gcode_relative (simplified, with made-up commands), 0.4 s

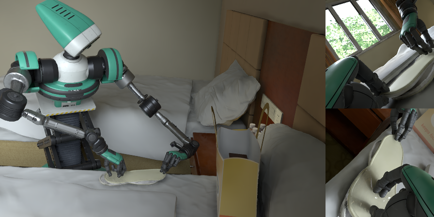R 503 73 32, -2 -3 -100, 36 93 -3, 22, tips 16 31 124, 24 68 126, 7 68 126, -10 40 65, -21 39 58. L 578 289 34, 27 -71 -64, -24 60 -76, 0, tips 15 -35 124, 24 -47 125, 6 -47 126, -10 -43 56, -22 -42 51. Camera 1709 -420 819, -81 49 -34, 50 86 5

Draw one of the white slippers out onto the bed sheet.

T1 G91 G1 X0.0 Y0.0 Z0.0 A0.0 B0.0 C0.0 S18.8
T2 G91 G1 X0.4 Y1.9 Z0.0 A-0.1 B0.4 C0.6 S0.0
